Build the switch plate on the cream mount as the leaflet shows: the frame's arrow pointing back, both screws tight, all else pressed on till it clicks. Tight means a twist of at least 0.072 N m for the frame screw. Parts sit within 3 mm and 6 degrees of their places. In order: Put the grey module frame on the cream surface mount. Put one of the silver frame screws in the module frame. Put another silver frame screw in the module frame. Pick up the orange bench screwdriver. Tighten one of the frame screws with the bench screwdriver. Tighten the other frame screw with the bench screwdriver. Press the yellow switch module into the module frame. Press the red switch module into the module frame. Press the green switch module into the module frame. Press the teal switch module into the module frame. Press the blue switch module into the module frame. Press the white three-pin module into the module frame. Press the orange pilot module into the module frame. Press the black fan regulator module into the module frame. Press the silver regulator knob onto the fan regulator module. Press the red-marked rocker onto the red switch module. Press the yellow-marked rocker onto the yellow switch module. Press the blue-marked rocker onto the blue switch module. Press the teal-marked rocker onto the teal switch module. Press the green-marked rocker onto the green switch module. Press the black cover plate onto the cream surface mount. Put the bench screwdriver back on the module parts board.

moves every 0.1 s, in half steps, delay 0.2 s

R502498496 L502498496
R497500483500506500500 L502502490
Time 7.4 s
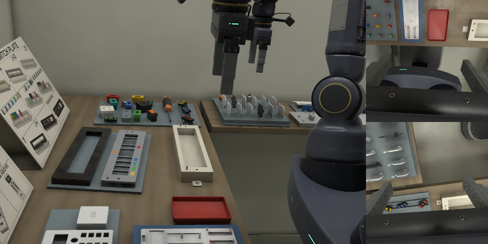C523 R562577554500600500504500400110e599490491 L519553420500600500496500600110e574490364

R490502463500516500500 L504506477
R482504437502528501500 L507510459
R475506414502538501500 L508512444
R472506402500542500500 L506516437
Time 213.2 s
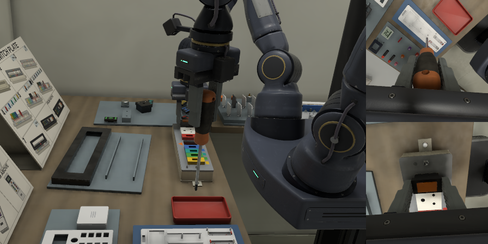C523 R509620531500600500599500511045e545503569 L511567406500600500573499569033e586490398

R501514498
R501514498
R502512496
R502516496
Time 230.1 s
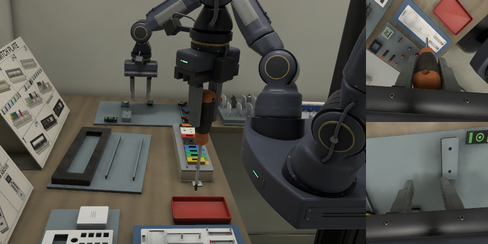C523 R466615570500600500401500490042e530511566 L511567406500600501573499569033e587490398

R455508570
R468516547
R481522529
R492514512
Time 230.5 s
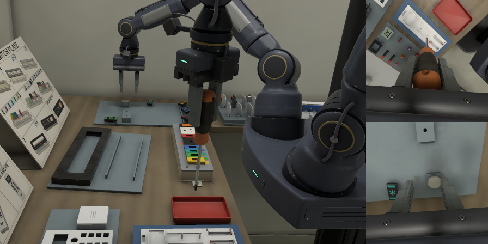C523 R454615587500600500400500490042e523522572 L511567406500600500573500569033e587490398

hold
hold
hold
hold
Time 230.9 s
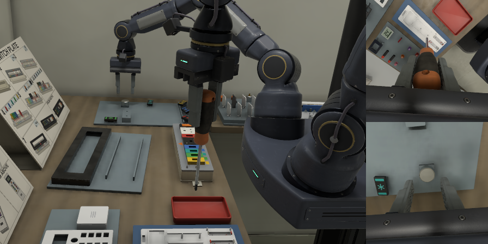C523 R451619591500600500401500490042e520526573 L511567406500600500573499569033e587490398

hold
hold
R503498497
hold
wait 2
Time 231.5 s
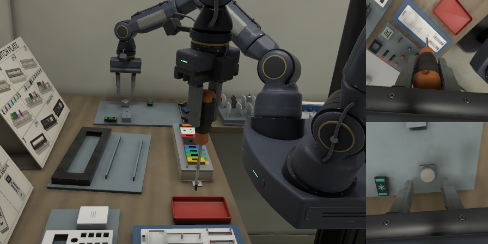C523 R452619591500600500400500490042e520526573 L511567406500600500573499569033e587490398

R501512498
R501526498
R503536499
R503534499
R501528498
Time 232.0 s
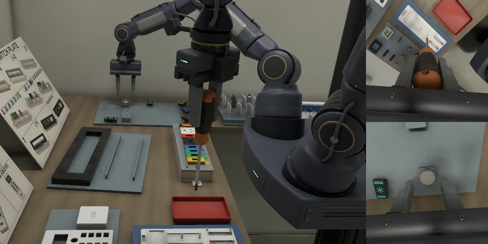C523 R452622591500600500401500490042e519527574 L511567406500600500573499569033e587490398

R501520498
hold
hold
hold
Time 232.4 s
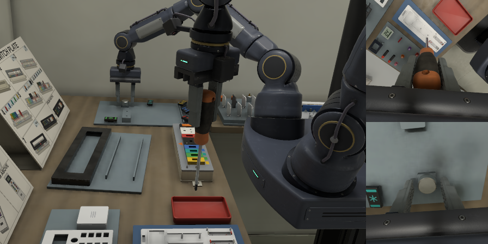C523 R451628591500600500400500490042e518530574 L511567406500600500573499569033e587490398

R503498499499500502460
R503498499499500502460
R502498501500500500460
R501498498
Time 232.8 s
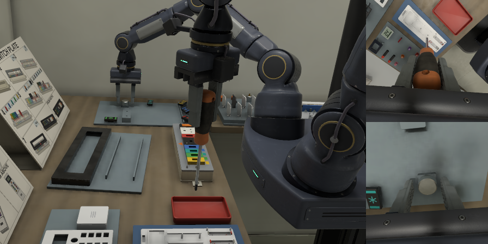C523 R452629591499600500400499490042e518530574 L511567406500600500573499569033e587490398

hold
R501498498500500500471
hold
hold
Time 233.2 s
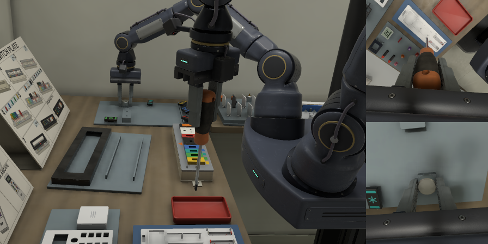C523 R451629591500600500400500490028e518531574 L511567406500600500573499569033e587490398

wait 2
R503486499
R503462499
R509436491
R520418476
R535428452
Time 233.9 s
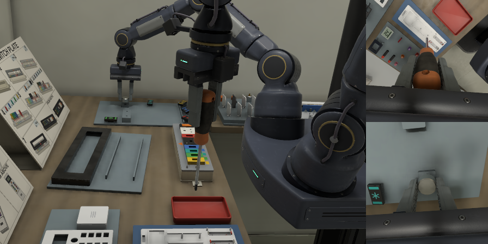C523 R452624591500600500400500490028e518529574 L511567406500600500573499569033e587490398

R550456428
R559484417e541446481
R561494413
R561496413
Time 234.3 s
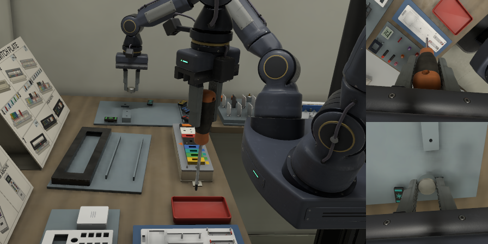C523 R460612579500600500400500490028e526516569 L511567406500600500573499569033e587490398

R562498412
R562498412
R563498410
R564498412
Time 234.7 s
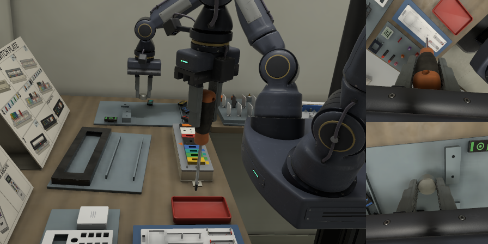C523 R472612560500600500400500490028e534506565 L511567406500600500573499569033e586489398

R563498414
R561498413
R561498413e516486483
R561498413
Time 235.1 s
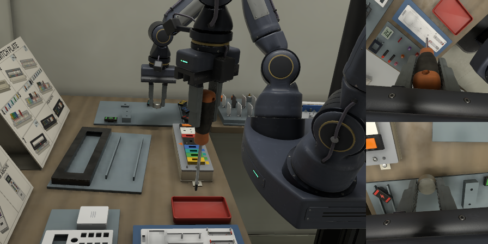C523 R485612541500600500400500490028e540500559 L511567405500600500573499569033e586489398

R561498413
R561498413
R562500412
R559500417
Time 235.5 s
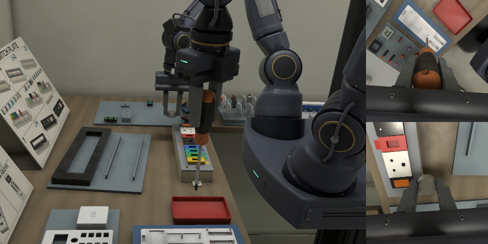C523 R498611523500600500400500490028e543496554 L511567405500600500573499569033e586490398

R553504427
R541510444
R527520464
R516520479
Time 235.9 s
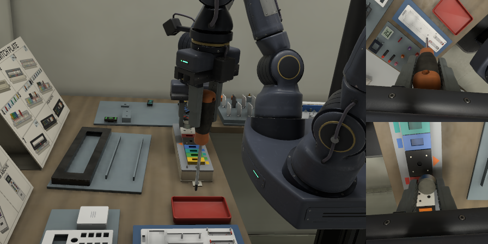C523 R510612506500600500400500490028e542495547 L511567405500600500573499569033e586490398

hold
hold
hold
hold
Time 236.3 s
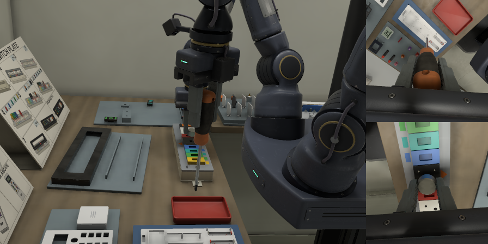C523 R512615502500600500400500490028e538495543 L511567405500600501573499569033e586490398

hold
R501500503
hold
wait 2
R500502500
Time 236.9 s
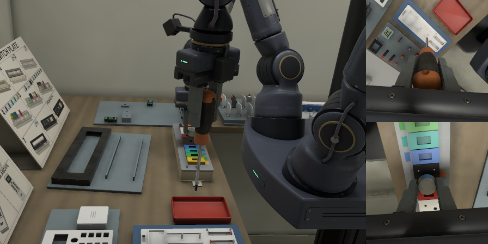C523 R512615502500600500400500490028e538495544 L511567405500600501573499569033e586490398

R500506500
R502510501
R504510502
R504510502
R502510501
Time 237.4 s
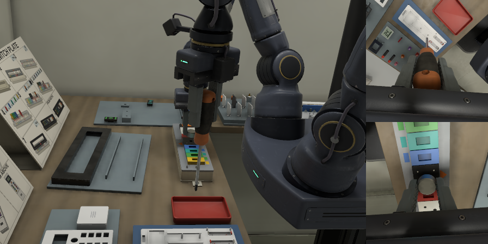C523 R512617502500600500400500490028e537496543 L511567405500600501573499569033e586490398

R500510500
R500510500
R502508501
R502508501
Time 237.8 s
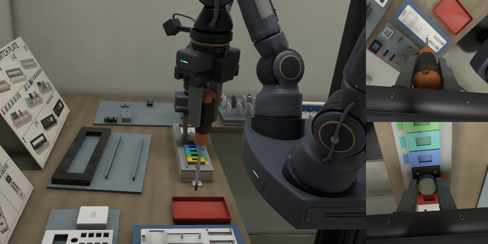C523 R512619502500600500400500490028e535497542 L511567405500600501573499569033e586490398

R502510501
R502510501
R502512501
R502500501
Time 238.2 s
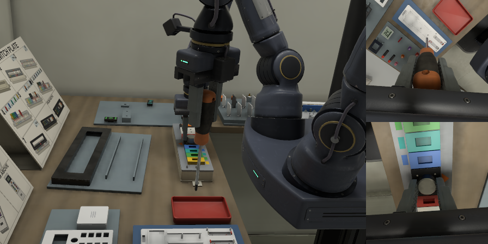C523 R512621502500600500400500490028e533497541 L511567405500600501573499569033e586490398

hold
hold
hold
hold
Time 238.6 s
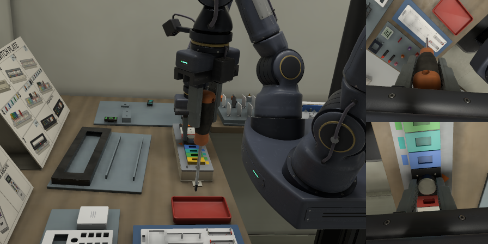C523 R512621502500600500400500490028e533497541 L511567405500600501573499569033e586490398

hold
R500498500
hold
hold
hold
R502500501500500500515
R502500501500500500513
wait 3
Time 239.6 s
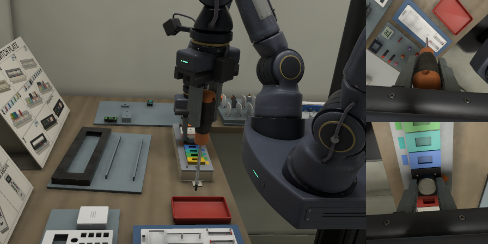C523 R512621502501600500400501490028e533497541 L511567405500600501573499569033e586490398

hold
R501496503
R501478512
R502462525499504502513
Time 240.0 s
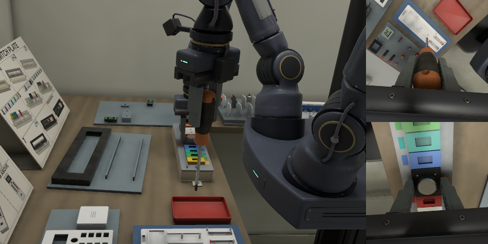C523 R512621502501600500400501490041e533497541 L511567405500600501573499569033e586490398

R501466551499516502500
R499482574500530500500
R498492587501538498500
R499498590500538500500
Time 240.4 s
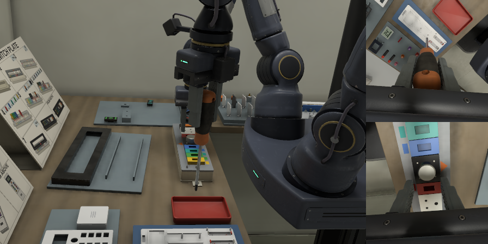C523 R512615508500600500400500495048e541495546 L511567405500600501573499569033e586490398

R498498591502538501500
R500498588502538501500
R500500588500538500500
R500500588500538500500
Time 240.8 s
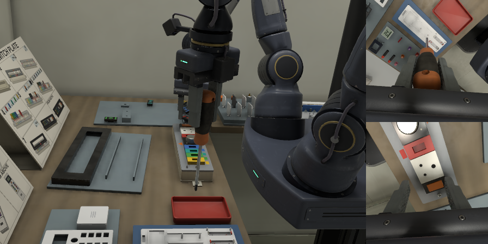C523 R511614527500600500403500523054e551493553 L511567405500600501573499569033e586490398

R499498590502538501500
R501500586502538501500
R500504579500534500500
R499510565500528500500
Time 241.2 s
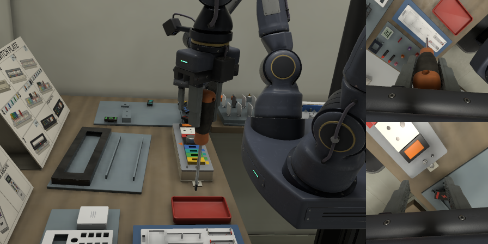C523 R511615546500600499413500549054e556493556 L511567405500600501573499569033e586490398

R500518548502518501500
R500524529502510501500
R501518512
hold
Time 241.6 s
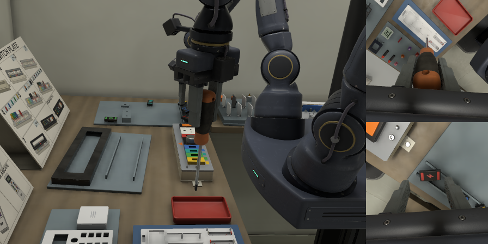C523 R511617560500600500425500566054e555494558 L511567406500600501573499569033e586490398

hold
hold
hold
hold
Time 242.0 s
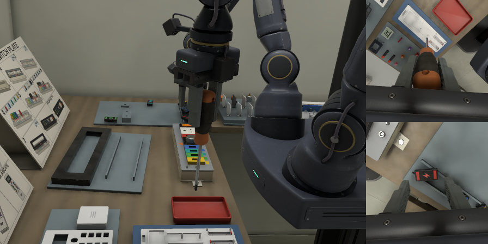C523 R511619561499600500426500568054e553495559 L511567405500600500573499569033e586490398

R503514499
R503528499
R503536499
R503534499500500500500
R503530499e470518513
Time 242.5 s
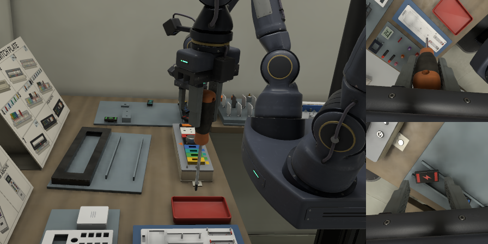C523 R511622561500600500426500567054e550496559 L511567405500600500573499569033e586490398

R502520501
R502510501500500500500
hold
hold
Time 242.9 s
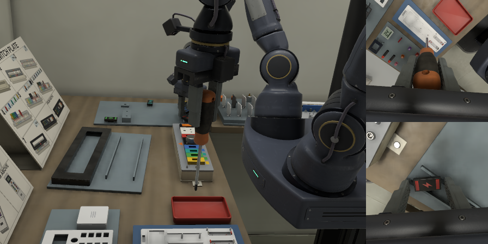C523 R511629561500600500426500568054e544499561 L511567406500600501573499569033e586489398

hold
R500498500500500500460
R500498500500500500460
R503500499500500500460
R503500499500500500460
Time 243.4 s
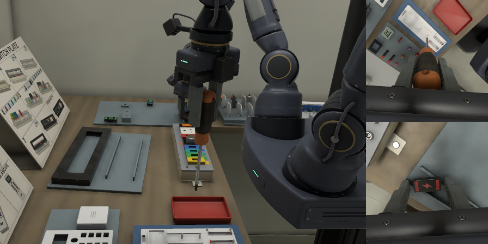C523 R511629561500600500426500567053e543499561 L511567405500600501573499569033e586489398

R503500499500500500490
R502500501500500500490
R502500501500500500490
hold
R502486501
R503464499500498500500
R501442492500490500500
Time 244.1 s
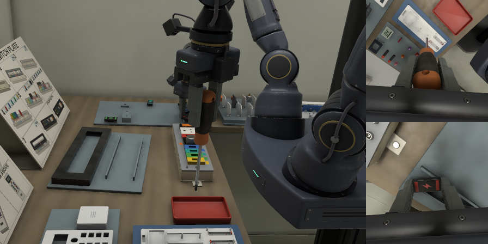C523 R511629561500600500426500567042e543499561 L511567405500600501573499569033e586489398

R503428479500476500500
R503436460500466500500
R502458437500462500500
R502478422500462500500
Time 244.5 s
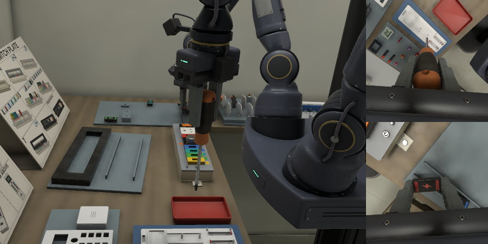C523 R511618559500600500421500561042e554494559 L511567406500600500573499569033e586489398

R503492416500462500500
R503498411498462499500
R503500411498464499500
R502500413499464502500
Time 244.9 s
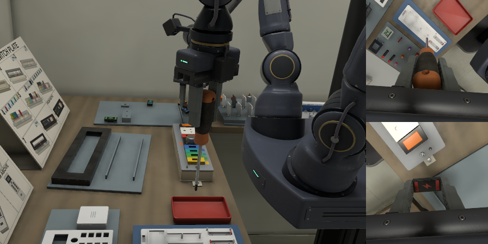C523 R511612544500600501407500536042e558492556 L511567405500600500573499569033e586489398

R502500413499462502500
R502500418498464499500
R502504427498468499500
R502512442500476500500
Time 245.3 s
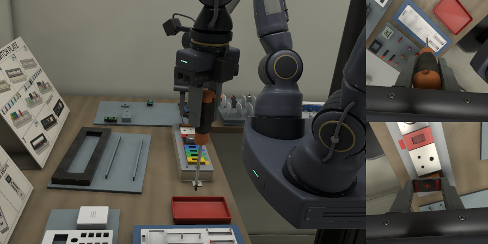C523 R511613525500600501400500509042e551493553 L511567405500600500573499569033e586489398

R504522462500486500500
R502520481e470512493
R502510495
R502502501
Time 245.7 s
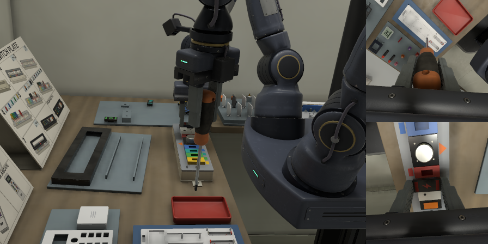C523 R511615513500600501400500491042e542494548 L511567405500600501573499569033e586489398

hold
hold
R502502501
R502506501
